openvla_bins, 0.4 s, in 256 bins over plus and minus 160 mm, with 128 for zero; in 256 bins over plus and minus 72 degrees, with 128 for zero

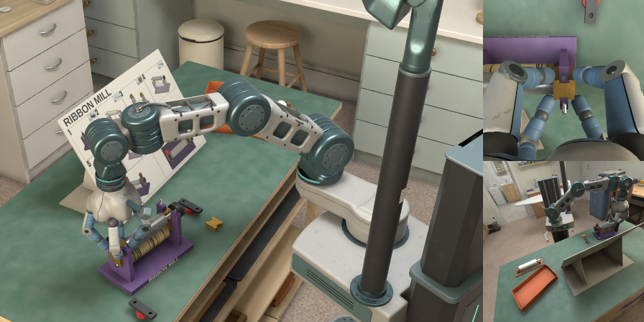R -263 173 1413, -2 81 59, -100 4 -9, 39, tips 0 -28 158, 30 0 158, 0 30 158, -29 0 158. Base. Camera 1090, 2 -81 -59

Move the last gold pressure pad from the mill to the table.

121 109 103 128 128 128 37 128 129 128 126 128 127 128 126 127 130 128 127 128 128 128
